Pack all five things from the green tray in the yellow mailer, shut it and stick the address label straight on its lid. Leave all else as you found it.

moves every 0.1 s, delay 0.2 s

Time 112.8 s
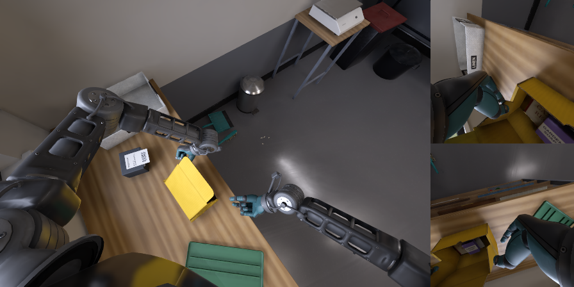C569 R518675255406532511527591469020t515522624i515571625m506544574r490541566e615594204 L460693293461562432561462430000t517463624i517449625m506455563r490457556e422597308 E526569

R490483509525495501500
R489484508521496501500
R489487508515497501500
R491491506510498501500
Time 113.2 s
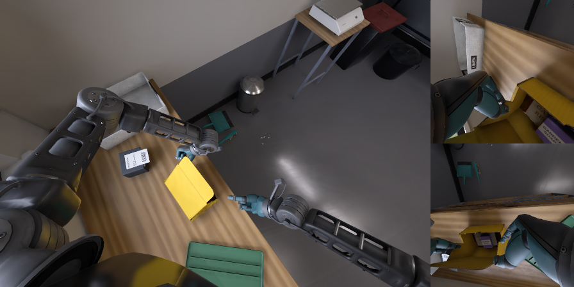C569 R514666259404524514525596510020t515522624i515571625m506544574r490541566e618592197 L460693293461562432561462430000t517462624i517449625m506455563r490457556e422597308 E526569

R494495503505499500500
R498498501502500500500
hold
hold
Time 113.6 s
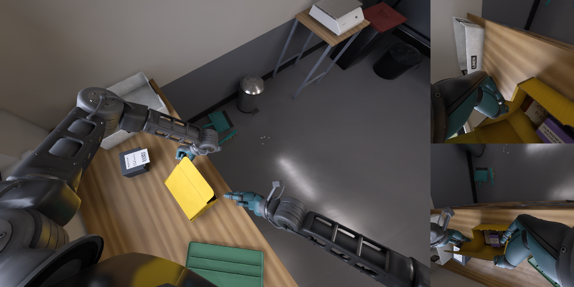C569 R512663261404522514525595520020t515522624i515571625m506544574r490541566e617593197 L460693293461562432561462430000t517462624i517449625m506455563r490457556e422597308 E526569

hold
hold
hold
R501501500
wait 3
